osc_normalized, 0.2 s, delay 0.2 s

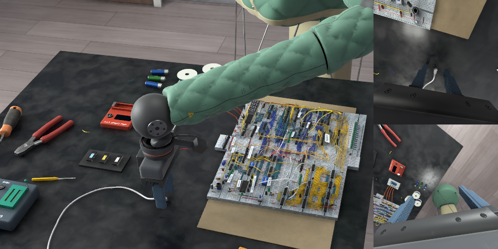R 640 57 327, 0 0 -100, 0 -100 0, 110. L 764 653 28, -1 -1 -100, 68 73 -1, 40. Camera 1093 1573 919, -32 -74 -59, -89 45 -8

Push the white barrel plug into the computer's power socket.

[0.000, 0.000, 0.000, 0.000, 0.000, 0.000, -1.00, 0.000, -0.001, 0.000, 0.006, -0.003, 0.000, 0.27]
